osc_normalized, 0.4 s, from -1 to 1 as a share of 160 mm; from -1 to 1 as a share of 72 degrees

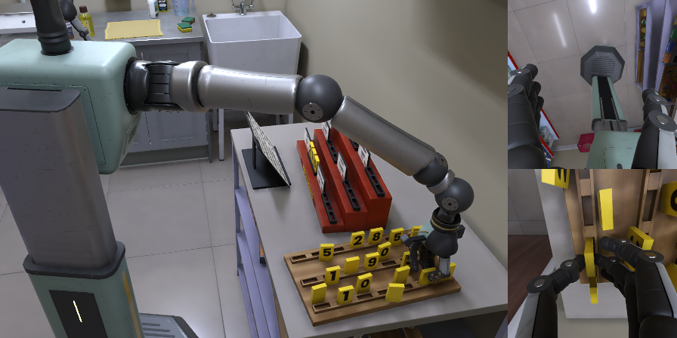R -76 -874 71, 0 1 -100, 94 35 1, 6, tips 0 -16 145, 23 18 147, 0 8 147, -23 18 147. L 381 150 433, 0 0 -100, 0 -100 0, 126, tips 0 76 145, 23 -74 147, 0 -74 147, -23 -74 147. Base. Camera -849 -524 890, 82 8 -57, 9 -100 0

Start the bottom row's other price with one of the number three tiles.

[0.004, 0.007, 0.127, 0.001, 0.001, 0.007, 1.00, 0.000, 0.000, 0.000, 0.000, 0.000, 0.000, 0.000, 0.000, 0.000, 0.000, 0.000, 0.000, 0.000, -0.002, 0.000, 0.000, 0.000, 0.000, -1.00, 0.000, 0.000, 0.000, 0.000, 0.000, 0.000, 0.000, 0.000, 0.000, 0.000, 0.000, 0.000, 0.000, 0.000, 0.000]
